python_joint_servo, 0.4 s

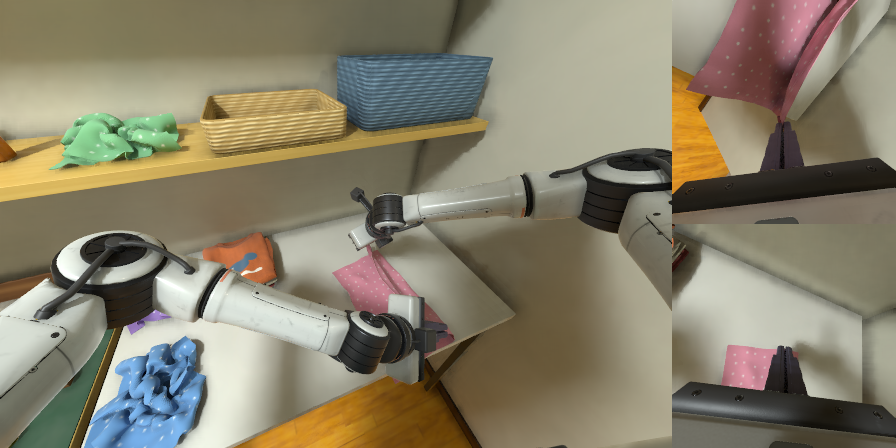R joints 94 37 -115 97 -126 58 58, 609 -209 901, 55 -8 -83, 24 -94 24, 2. L joints 82 -7 -115 99 -156 33 -156, 322 -278 899, 18 -77 -61, 78 -27 57, 3. Torso joints 399. Base. Head -12 40. Camera 153 -17 1378, 75 -16 -64, -21 -98 0
right.servo_j([1.641, 0.651, -2.008, 1.689, -2.196, 1.019, 1.005])
right.gripper.move(0.002)
left.servo_j([1.432, -0.117, -2.001, 1.732, -2.719, 0.572, -2.717])
left.gripper.move(0.003)
torso.move(0.399)
base.move(0.000, 0.000, 0.000)
head.move(-0.208, 0.700)

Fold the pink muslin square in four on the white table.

right.servo_j([1.607, 0.457, -2.040, 1.591, -2.160, 1.147, 1.067])
left.servo_j([1.333, -0.016, -2.020, 1.810, -2.827, 0.605, -2.680])
left.gripper.move(0.005)
torso.move(0.398)
